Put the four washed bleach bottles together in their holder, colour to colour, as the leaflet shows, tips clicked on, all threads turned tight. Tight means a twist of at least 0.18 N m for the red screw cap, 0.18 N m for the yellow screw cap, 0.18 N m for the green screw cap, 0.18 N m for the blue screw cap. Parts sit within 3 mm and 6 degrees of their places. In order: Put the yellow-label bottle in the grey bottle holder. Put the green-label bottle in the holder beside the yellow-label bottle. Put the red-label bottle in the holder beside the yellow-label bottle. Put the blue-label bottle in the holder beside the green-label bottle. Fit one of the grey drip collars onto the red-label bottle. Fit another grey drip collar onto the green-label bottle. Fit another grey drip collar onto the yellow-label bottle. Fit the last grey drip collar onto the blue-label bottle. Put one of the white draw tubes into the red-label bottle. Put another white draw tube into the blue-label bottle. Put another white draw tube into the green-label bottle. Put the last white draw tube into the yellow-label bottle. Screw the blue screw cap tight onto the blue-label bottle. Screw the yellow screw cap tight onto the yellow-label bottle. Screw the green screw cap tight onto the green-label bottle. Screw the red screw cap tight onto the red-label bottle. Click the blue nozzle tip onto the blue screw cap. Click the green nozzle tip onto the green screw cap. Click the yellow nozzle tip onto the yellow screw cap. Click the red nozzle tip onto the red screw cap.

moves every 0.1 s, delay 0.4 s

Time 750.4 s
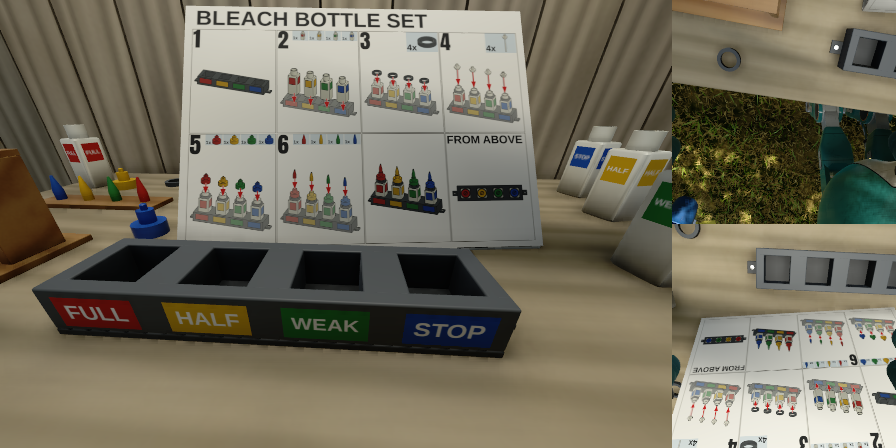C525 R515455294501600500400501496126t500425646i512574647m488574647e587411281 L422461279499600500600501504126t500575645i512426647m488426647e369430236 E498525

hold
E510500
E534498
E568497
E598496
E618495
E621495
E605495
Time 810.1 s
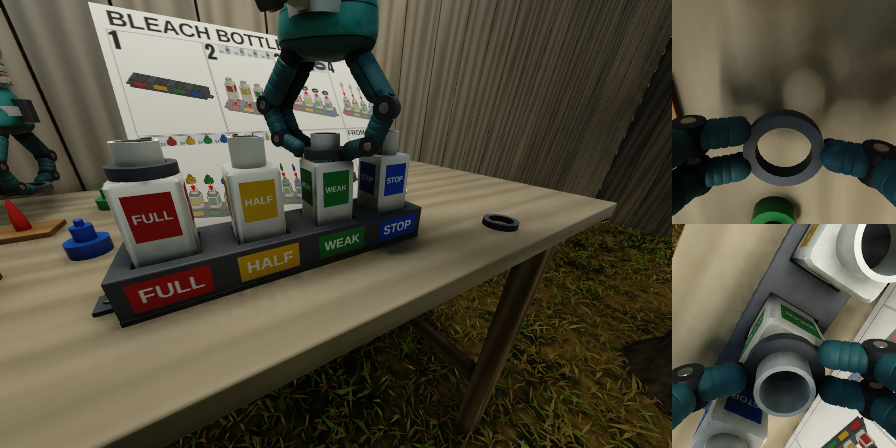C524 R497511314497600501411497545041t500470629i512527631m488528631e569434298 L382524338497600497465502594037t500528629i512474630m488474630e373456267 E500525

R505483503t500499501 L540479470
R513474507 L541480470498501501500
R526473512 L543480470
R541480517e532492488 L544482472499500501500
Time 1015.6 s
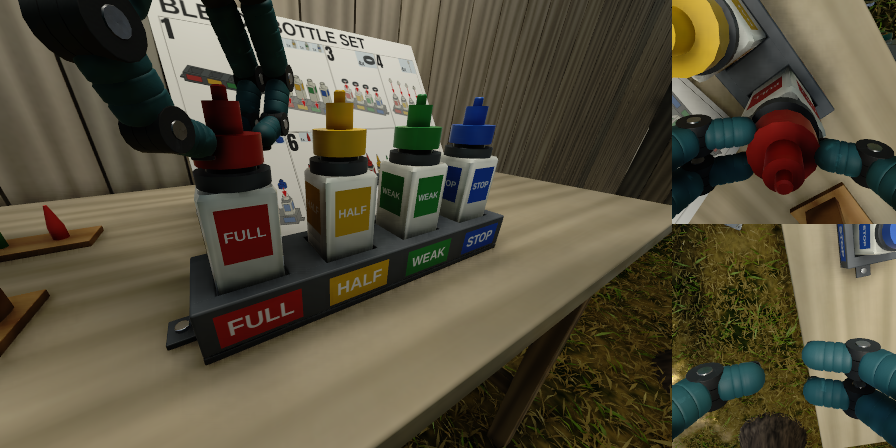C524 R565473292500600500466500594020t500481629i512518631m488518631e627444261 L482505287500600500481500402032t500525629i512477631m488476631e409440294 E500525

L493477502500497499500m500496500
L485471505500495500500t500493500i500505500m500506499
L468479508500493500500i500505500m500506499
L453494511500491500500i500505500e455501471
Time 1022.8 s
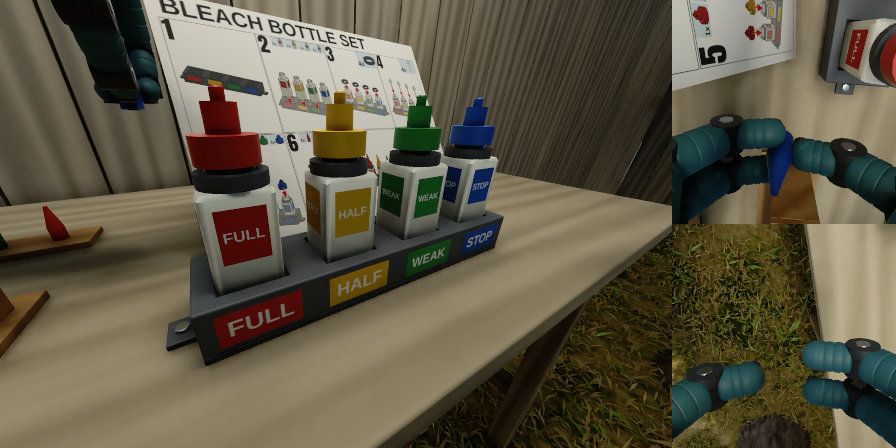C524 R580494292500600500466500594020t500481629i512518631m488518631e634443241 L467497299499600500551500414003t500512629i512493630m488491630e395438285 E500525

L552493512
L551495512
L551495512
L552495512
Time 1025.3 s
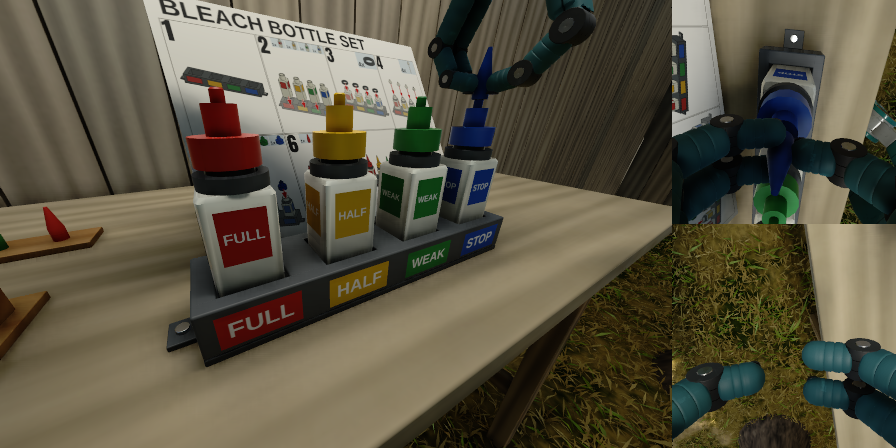C524 R580494292500600500466500594020t500481629i512518631m488518631e634443241 L534496315495600505551507414003t500512628i512493630m488492630e464439297 E500525

L500510500m500508496
L500512500m500508496
L500513501
L500513501t500492496i500507497m500507497
L500509500
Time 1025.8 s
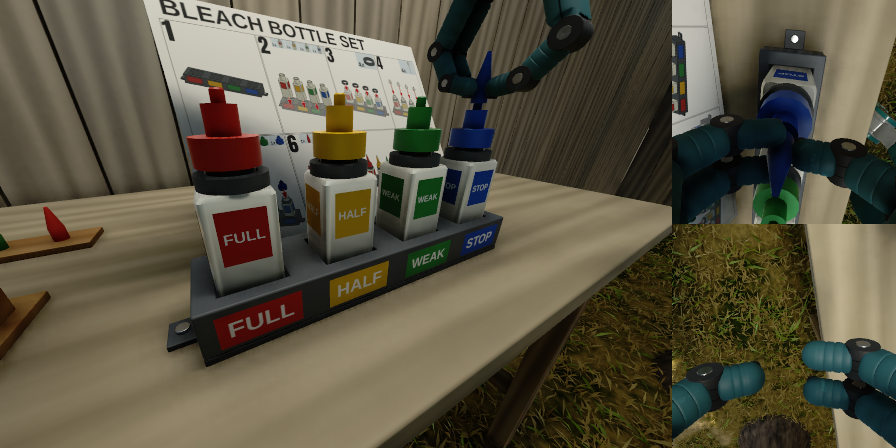C524 R580494292500600500466500594020t500481629i512518631m488518631e634443241 L534497315496600506551507414002t500512628i512493630m488492630e464439297 E500525

L500505500
L500501500
L500498500
L500495500
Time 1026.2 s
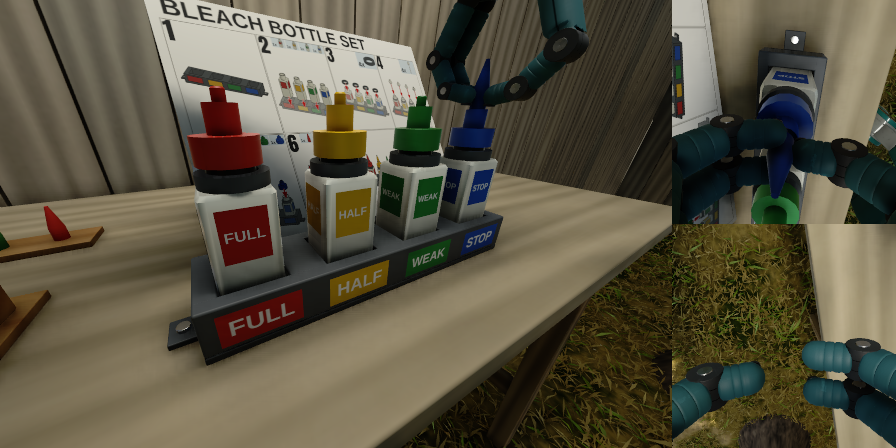C524 R580494292500600500466500594020t500481629i512518631m488518631e634443241 L534498315496600506551507414003t500512628i512493629m488492629e464439298 E500525

hold
hold
hold
L500503500t500494497i500505497m500506497
L500505500t500498499i500502499m500502499
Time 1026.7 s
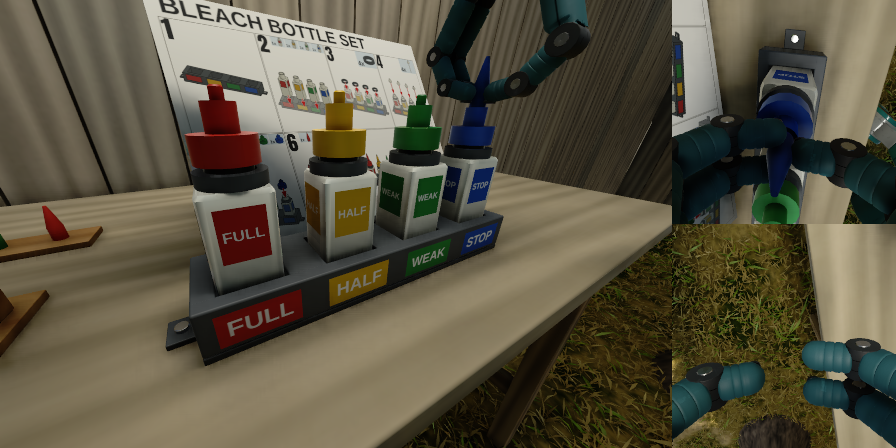C524 R580493292500600500466500594020t500481629i512518631m488518631e634442241 L534497315495600505551507414002t500512629i512493630m488492630e464439297 E500525

L500504500t500501500i500499500m500499500
L500503500500499500500t500502500i500498500m500498500
L500502500t500503500i500496500m500496500
Lt500504500i500495500m500495500
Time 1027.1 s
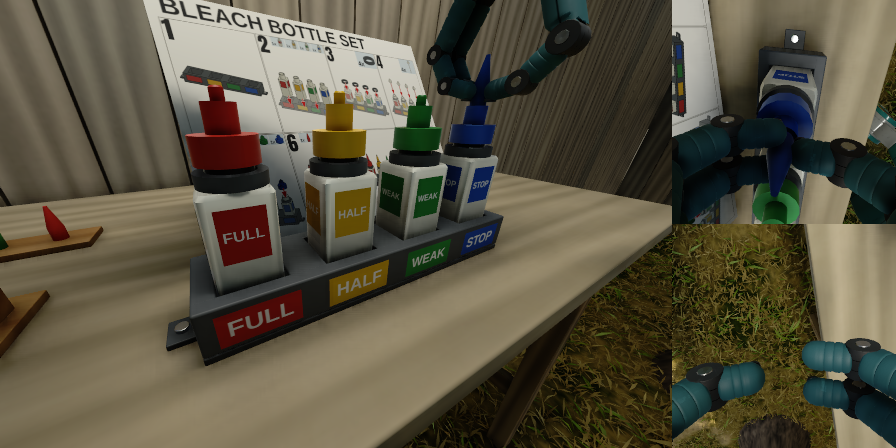C524 R580493292500600500466500594020t500481629i512518631m488518631e634443241 L534497315495600505551507414002t500512629i512493630m488492630e464439297 E500525

Lt500512500i500485500m500487500
L500500500500499500500t500509500i500486500
Lt500505501i500491501m500493501
hold
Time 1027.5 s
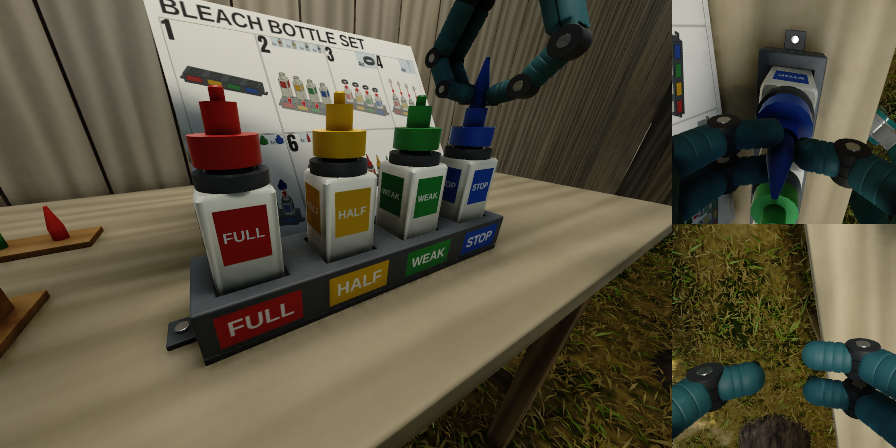C524 R580494292500600500466500594020t500481629i512518631m488518631e634443241 L534498315495600505552507415009t500515629i512490630m488488630e464439298 E500525

L500500500500499500500
L500499500i500501500
L500494500
L499489499
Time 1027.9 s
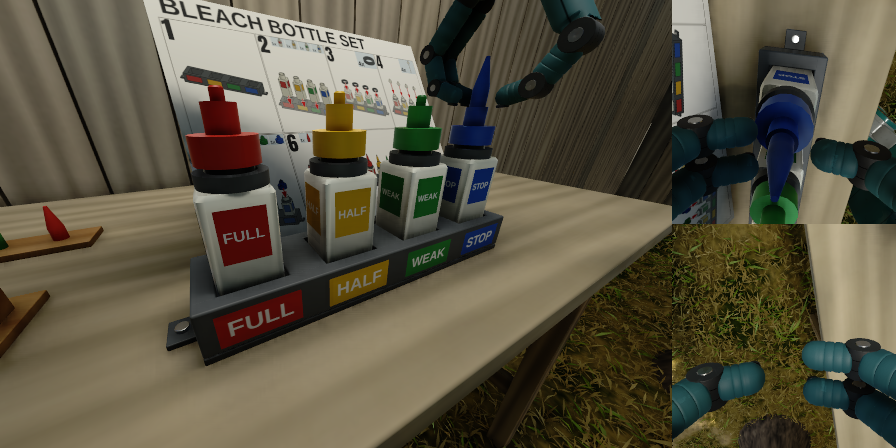C524 R580494292500600500466500594020t500481629i512518631m488518631e634443241 L534498315495600505553507415029t500523629i512477631m488478631e464439298 E500525

L493482498
L483480496m500501500
L468486493499500499500t500497499i500503499m500503499
L455495489t500498500i500502500m500502500
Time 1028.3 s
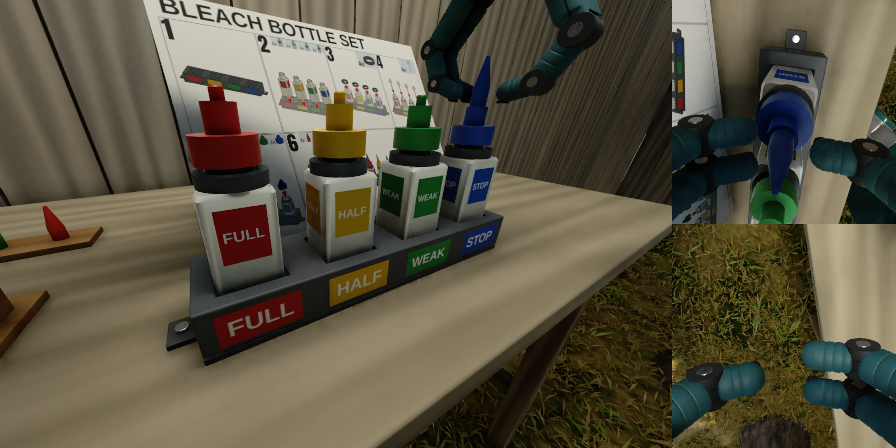C524 R580494292500600500466500594020t500481629i512518631m488518631e634443241 L533495315495600505553507416028t500523630i512478631m488478631e464438297 E500525

L449500488t500497499i500503499m500503499
L447501487499499500500t500501500i500500501m500501500e447494499
L448501487t500501500i500499500m500499500
L449501488t500501500i500499500m500499500
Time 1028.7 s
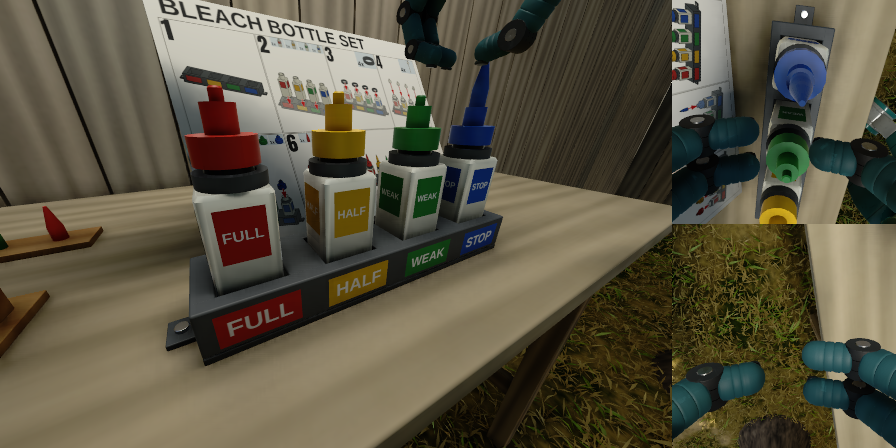C524 R580494292500600500466500594020t500481629i512518631m488518631e634443241 L521490312496600505553506416024t500521629i512480630m488480631e450434299 E500525

L448503489
L448503490499500500500
L448504491
L448504492499499500500e451502477
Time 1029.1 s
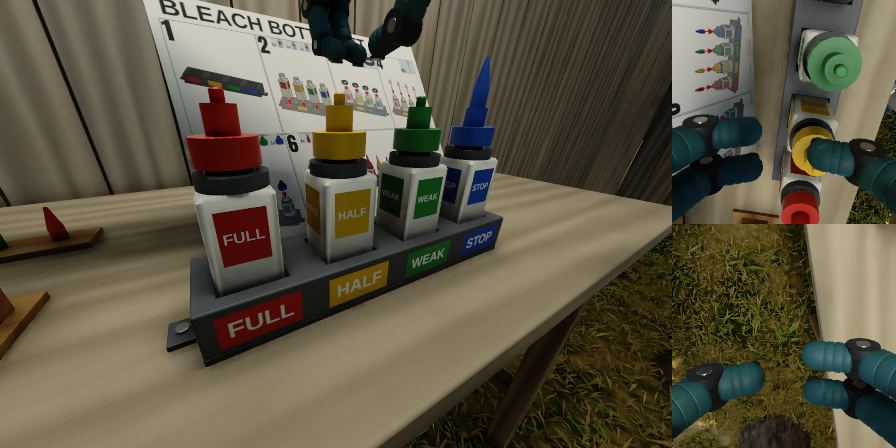C524 R580494292500600500466500594020t500481629i512518631m488518631e634443240 L498491306497600505554506416025t500522629i512480631m488480630e426433297 E500525

L447506493
L448507494499500500500
L448510496499500500500
L448512499499499500500
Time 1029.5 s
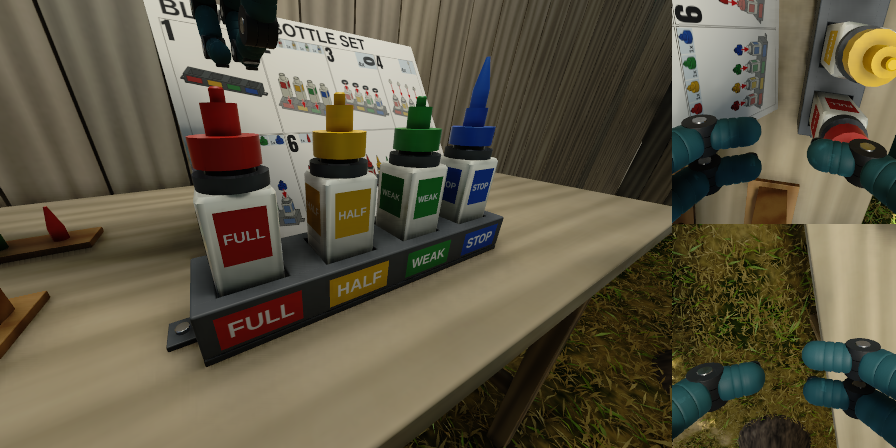C524 R580494292500600500466500594020t500481629i512518631m488518631e634443240 L475492302497600504555505416025t500521629i512480630m488480630e404435289 E500525

L448514503499499499500e463508461
L449516506e468507461
L450519508e474507464
L451520510499499500500
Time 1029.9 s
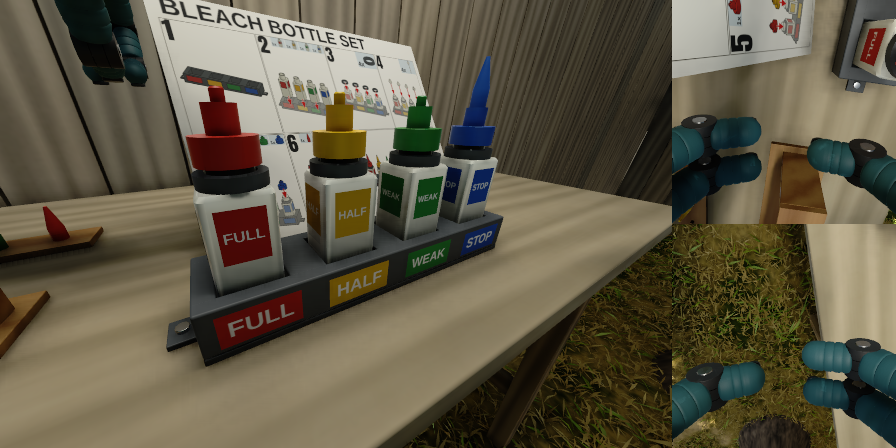C524 R580494292500600500466500594020t500481629i512518631m488518631e634443240 L453496300498600503555503417025t500521629i512480630m488480630e384439275 E500525

L451520510
L451520510
L452519509500500500500
L455517509
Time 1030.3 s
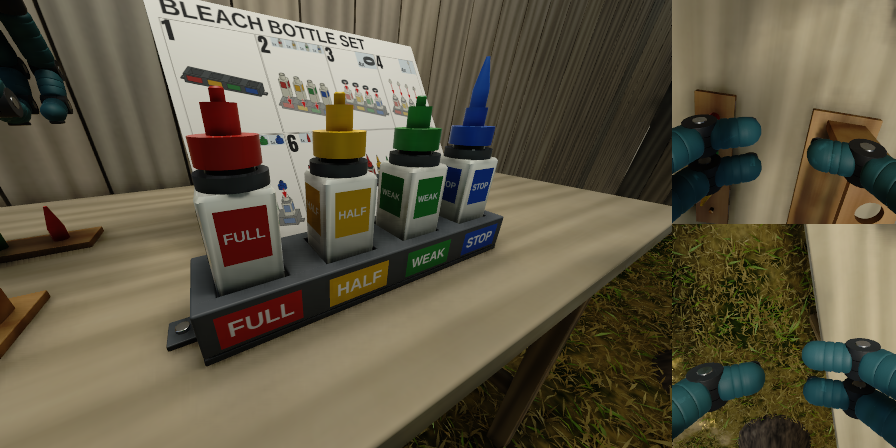C524 R580494292500600500466500594020t500481629i512518631m488518631e634443240 L431504303499600501556501417025t500521629i512480630m488480630e371442259 E500525

L465513507500499500500
L476509505
L488505503
hold
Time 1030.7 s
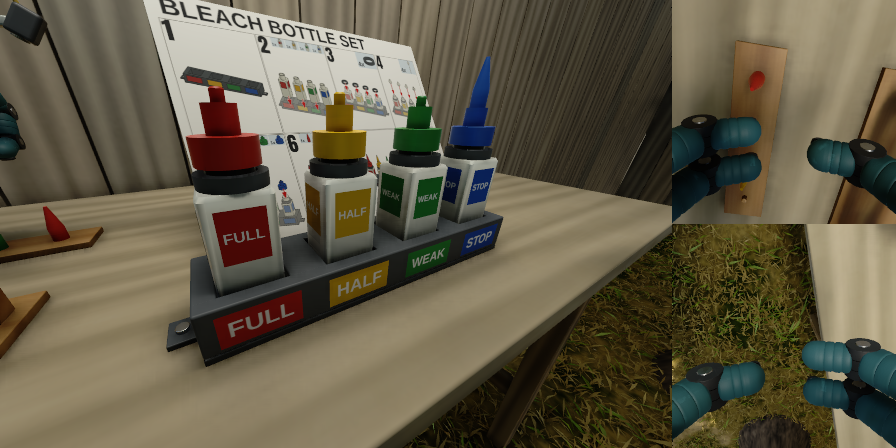C524 R580494292500600500466500594020t500481629i512518631m488518631e634443241 L411512307500600500556500417025t500521629i512480630m488480630e366444248 E500525

hold
hold
L501507498
L500516497t500497500i500503500m500503500
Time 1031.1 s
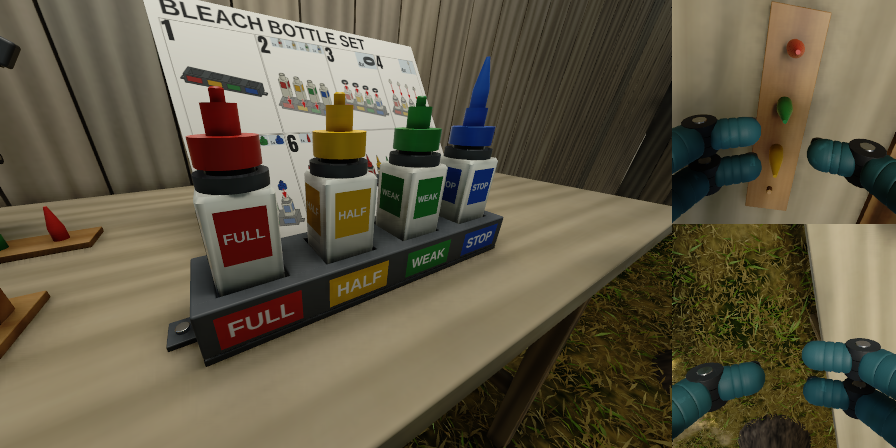C524 R580494292500600500466500594020t500481629i512518631m488518631e634443241 L404515308500600500557500418025t500521629i512480630m488480630e366445246 E500525

L500522497499501500500i500502500m500501500
L500524498i500502500m500502500
L500525499t500498499i500502499m500502499
L500524499t500498500i500503500m500503500
L500520499t500497500i500505500m500505500
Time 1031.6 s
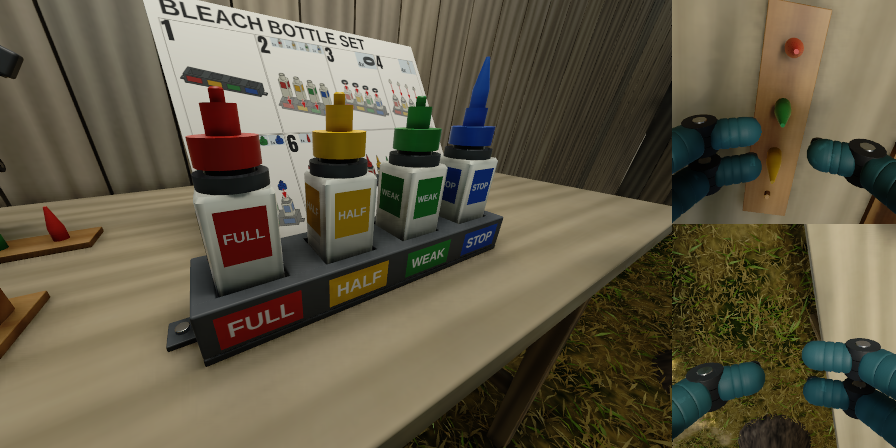C524 R580494292500600500466500594020t500481629i512518631m488518631e634443241 L404519307500600500557500418022t500520629i512481630m488481630e365446247 E500525

L500516500t500497501
L500509500t500497500i500505500m500504500
L500503500t500497500i500505500m500505500
Lt500497500i500505500
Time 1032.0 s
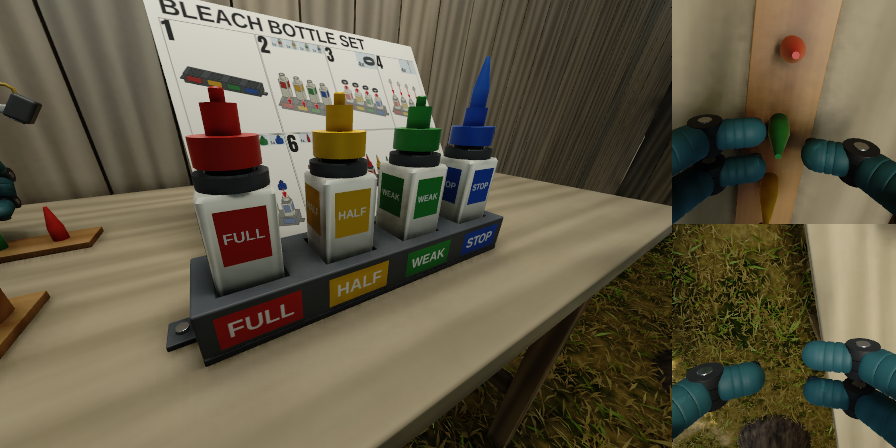C524 R580494292500600500466500594020t500481629i512518631m488518631e634443241 L404530307500600499556500417016t500517629i512484630m488484630e366448249 E500525

Lt500497500i500505500m500505500
Lt500501500i500499500m500505500
Lt500499499i500501499m500501499
Lt500496497i500503498m500502498
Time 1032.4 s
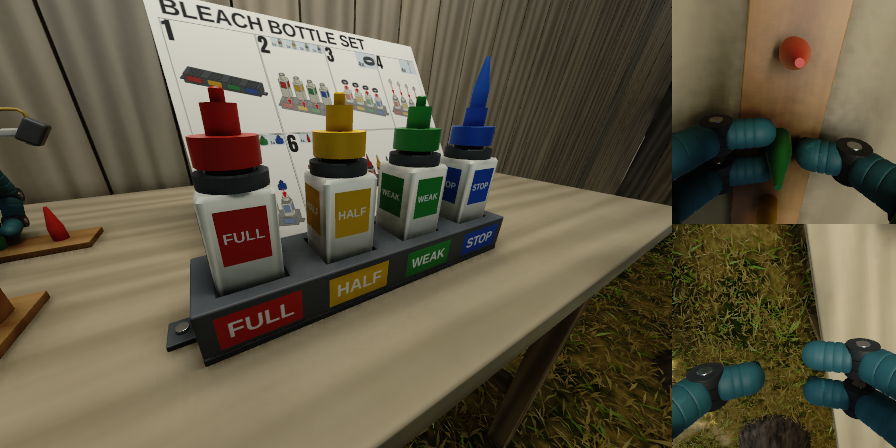C524 R580494292500600500466500594020t500481629i512518631m488518631e634443241 L404533307500600500556500417007t500514629i512490630m488489630e366449249 E500525

Lt500495497i500504498
L500499500
L500493500t500496498i500504498m500504498
L502484499
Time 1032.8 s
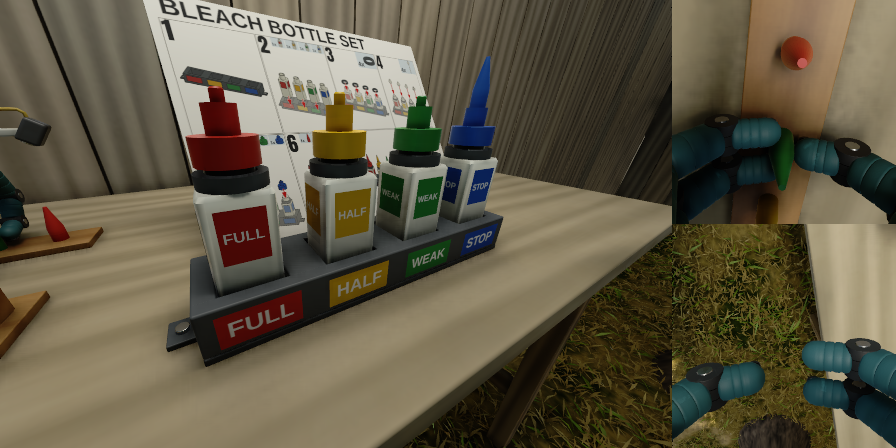C524 R580494292500600500466500594020t500481629i512518631m488518631e634443241 L404533307500600500556500417006t500514629i512490630m488491631e366449249 E500525

L512474494
L523467489500499500500t500495498i500504498
L534466485e503491502
L543469484e506491511
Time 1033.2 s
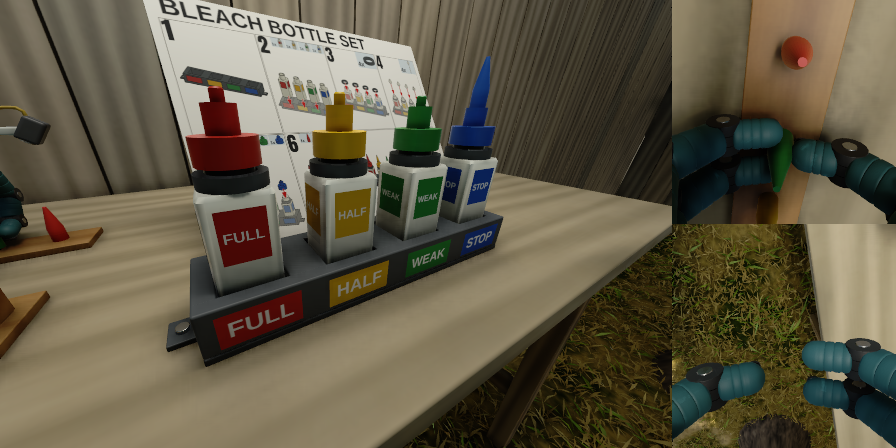C524 R580494292500600500466500594020t500481629i512518631m488518631e634443241 L404531307500600500556500417004t500512628i512491630m488491630e365448248 E500525

L548473487i500505498m500505498
L551475490499499499500t500495498
L552476493t500494497i500506497m500506497
L553477496
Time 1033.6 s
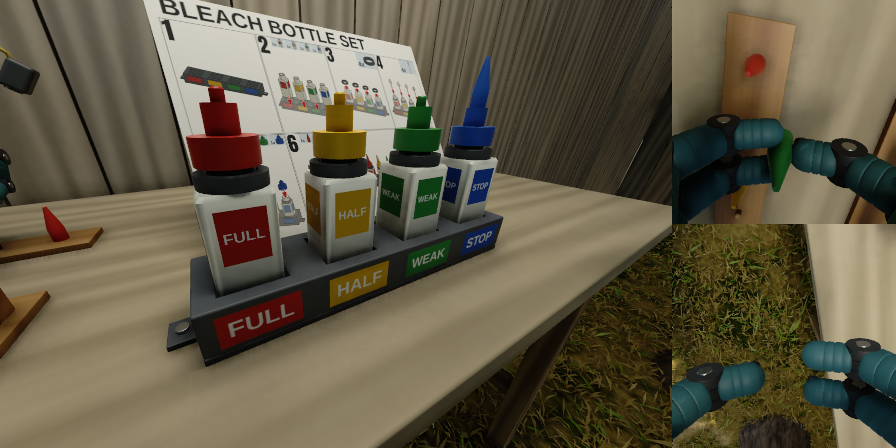C524 R580494292500600500466500594020t500481629i512518631m488518631e634443241 L416517302500600500557500418003t500512628i512491630m488491630e367445249 E500525

L553479499499500500500t500493497i500506497e530491543
L553480500e536487542
L554481502499499500500
L555483503
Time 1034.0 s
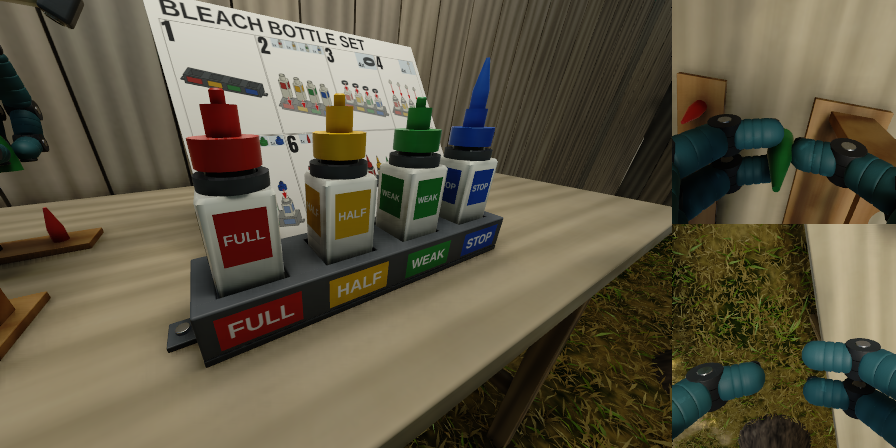C524 R580494291500600500466500594020t500481629i512518631m488518631e634443241 L437507298500600500558500418003t500512629i512492630m488491630e374443264 E500525

L555485505
L555487506e550490530
L555490507500499500500
L556491507
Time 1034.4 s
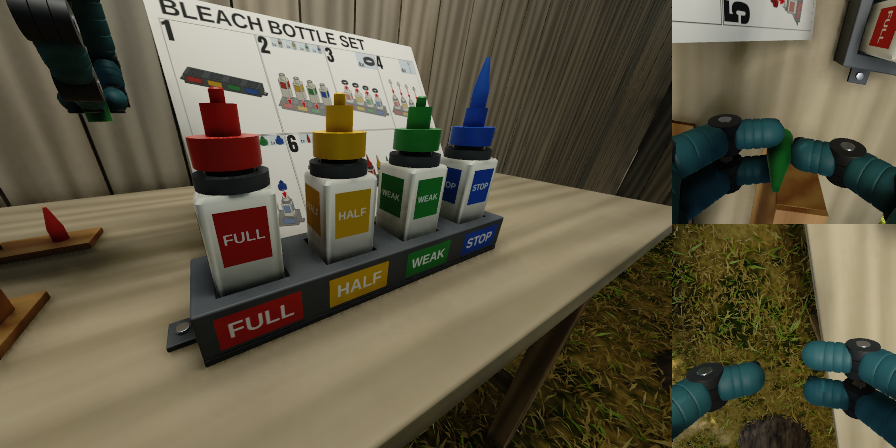C524 R580494292500600500466500594020t500481629i512518631m488518631e634443241 L460498298499600499558500419003t500511629i512492630m488491630e392438282 E500525

L555493508
L555494508500499499500e552496513
L554495508e553497509
L551497507e550498505
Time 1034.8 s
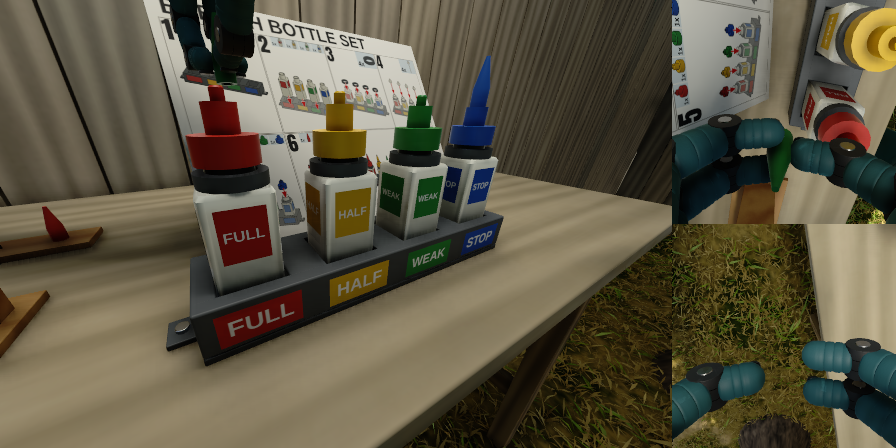C524 R580494292500600500466500594020t500481629i512518631m488518631e634443241 L484492301499600499559499419003t500511629i512492630m488491630e415435295 E500525

L537503505500500500500e538502503
L521507503e520502501
L508506502e507503501
hold
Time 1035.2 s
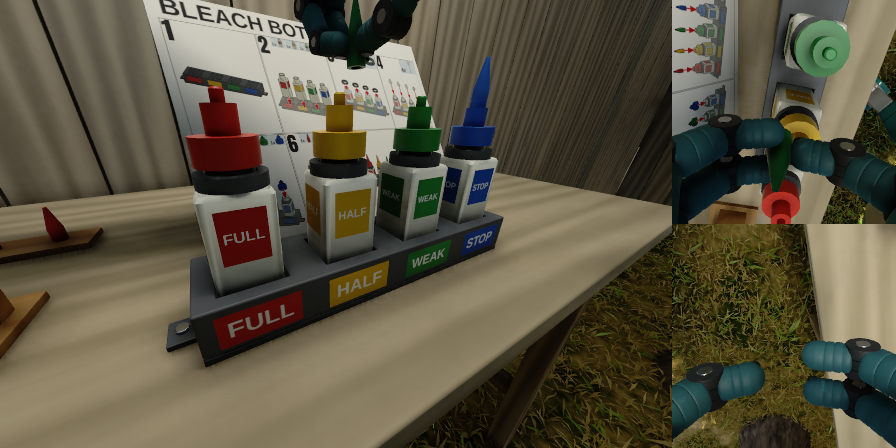C524 R580494292500600500466500594020t500481629i512518631m488518631e634443241 L508490305499600498560499420003t500511629i512492630m488491630e438434299 E500525

L500501500500500499500t500494497m500507496
hold
hold
L499502499502500501500t500495498i500505498
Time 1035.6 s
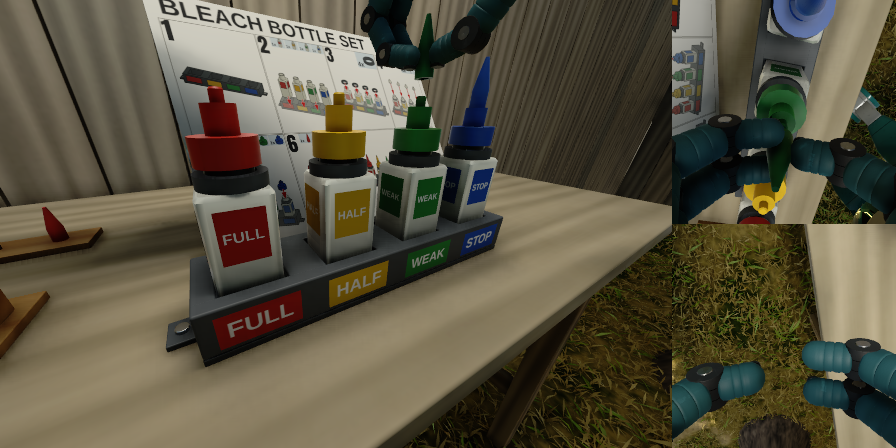C524 R580494292500600500466500594020t500481629i512518631m488518631e634443241 L517492306499600498560499420003t500511629i512492630m488491630e444435299 E500525

L499504499504500503500t500496498i500504498m500505497
L500506499503500503500
L501508499502500502500
L500508499
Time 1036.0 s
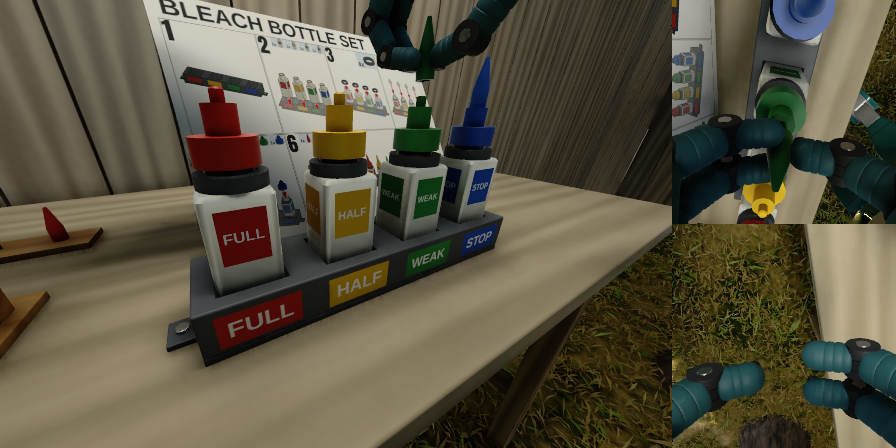C524 R580494292500600500466500594020t500481629i512518631m488518631e634443241 L517492306500600498560499420003t500511629i512492630m488491630e443435299 E500525

L500507500
L500505500
Lt500495498i500505498m500506497
Lt500494498
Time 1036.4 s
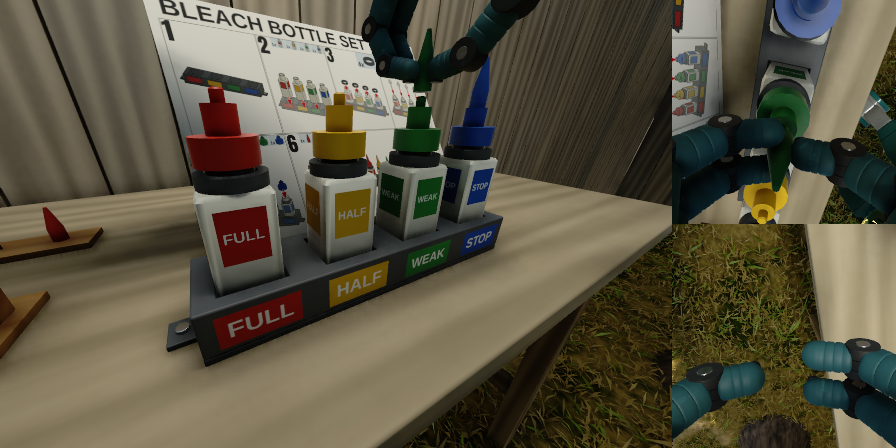C524 R580494292500600500466500594020t500481629i512518631m488518631e634443241 L517495305496600502560504420003t500512629i512492630m488491630e445435299 E500525

Lt500494497m500507496
L499504500t500493497i500506497
L499507500m500508496
L500510500
L500512500
L499514500
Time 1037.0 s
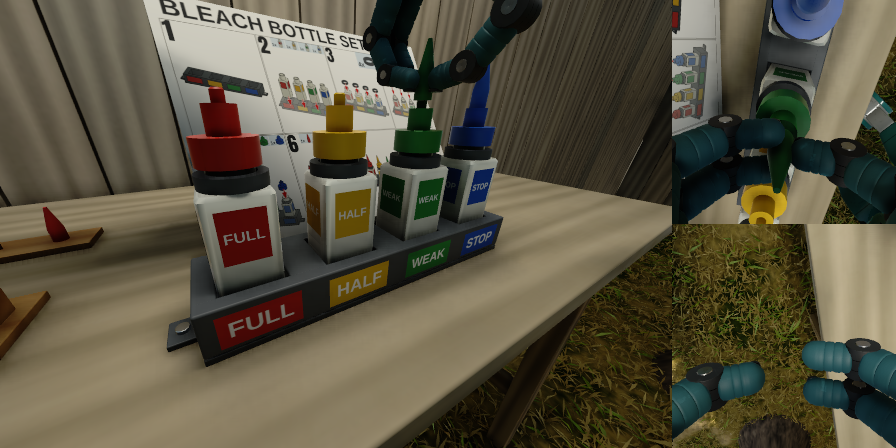C524 R580494292500600500466500594020t500481629i512518631m488518631e634443241 L517496305496600503560504420003t500512629i512492630m488492630e445435299 E500525

Lt500492496i500507497m500507497
hold
L500505500
L500502500
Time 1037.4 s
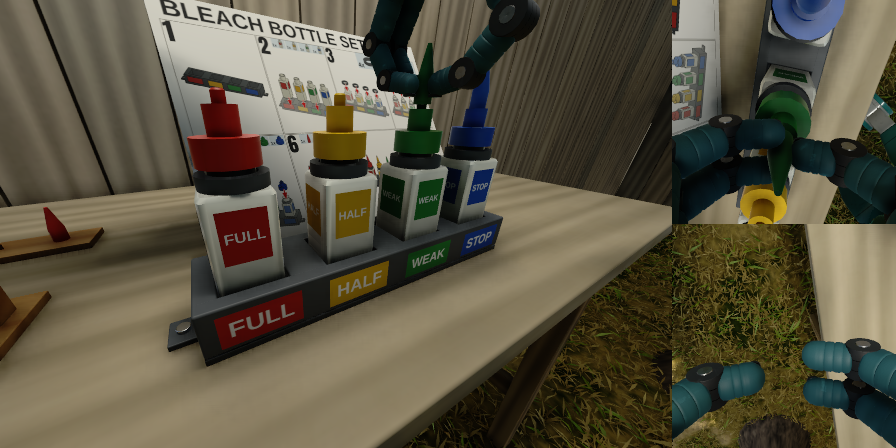C524 R580494292500600500466500594020t500481629i512518631m488518631e634443241 L517498306497600503560504420003t500512628i512492629m488492629e445436300 E500525

L500498500
L500496500
L500496500
hold
hold
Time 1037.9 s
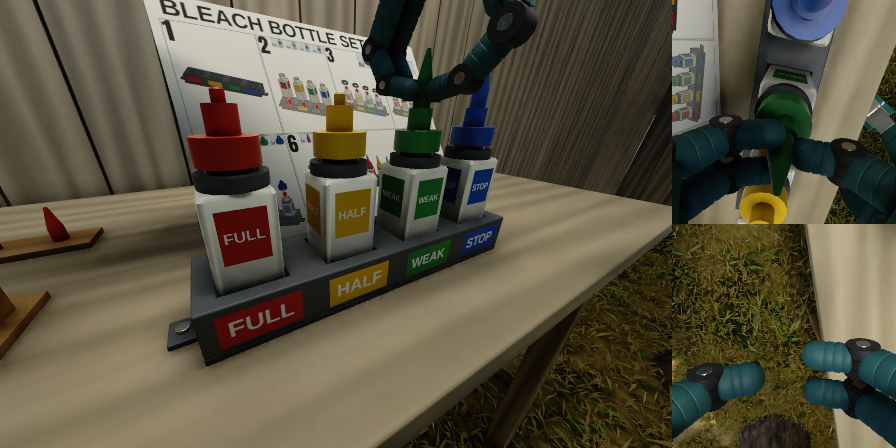C524 R580494292500600500466500594020t500481629i512518631m488518631e634443241 L517498305496600503560504420003t500512628i512492629m488492630e445436300 E500525

hold
L500503500
L501507500
L501509500
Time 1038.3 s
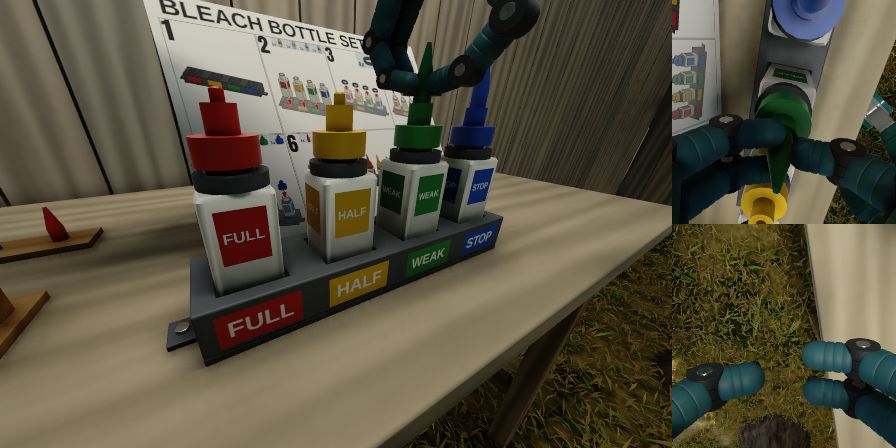C524 R580494292500600500466500594020t500481629i512518631m488518631e634443241 L517496305496600503560504420002t500511629i512492630m488492630e445436300 E500525

L501510501
L501510501
L501509500
L501506500
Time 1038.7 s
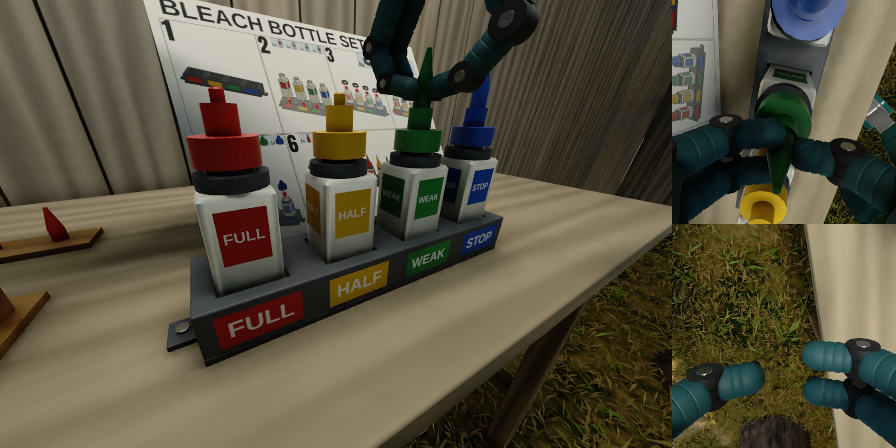C524 R580494292500600500466500594020t500481629i512518631m488518631e634443241 L517498305496600503560504420002t500511628i512492630m488492630e445436300 E500525

L500502500
L500498500
L500496500
L500496500
hold
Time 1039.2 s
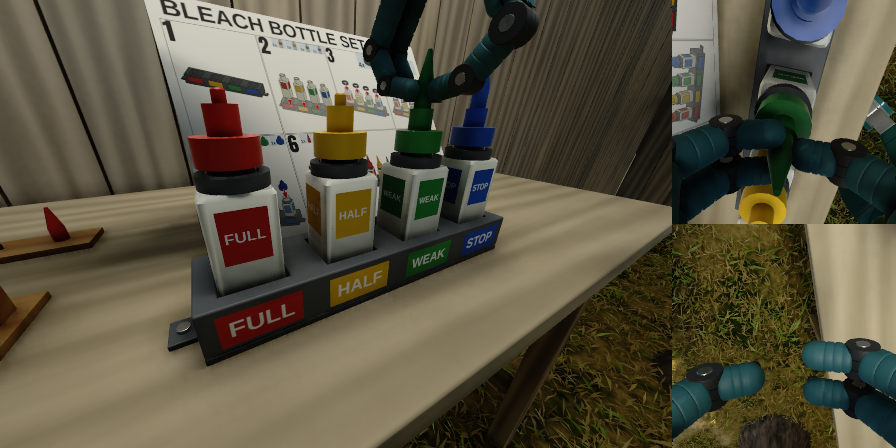C524 R580494292500600500466500594020t500481629i512518631m488518631e634443241 L517498305496600503560504420003t500512628i512492629m488492629e445437300 E500525

hold
hold
L500502500t500496498i500504498m500504498
L500505500t500500499i500501500m500501500
